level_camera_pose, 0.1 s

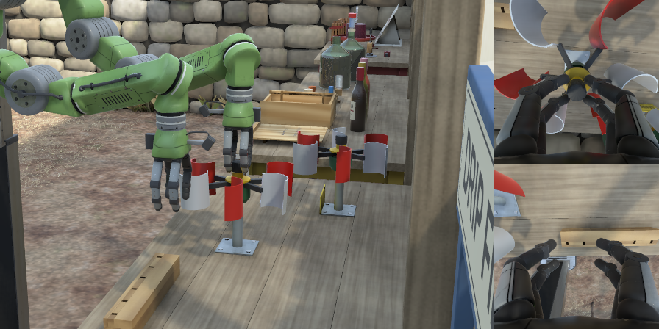R -148 528 1606, 0 100 0, -18 0 -98, 60, tips 18 -38 147, 18 38 147, -18 38 147, -18 -38 147. L -15 513 1815, -1 100 0, 14 0 99, 21, tips 18 18 147, 18 -19 147, -18 -18 146, -18 19 146. Base. Camera 718, 0 27 96, 100 -1 0
R463632651500600500482500402060t500500500i500500500m500500500r500500500 L496628704499600500514500599021t500500500i500500500m500500500r500500500 B500500500

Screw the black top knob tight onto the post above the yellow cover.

Ri500501500 L496628704499600500466500594021
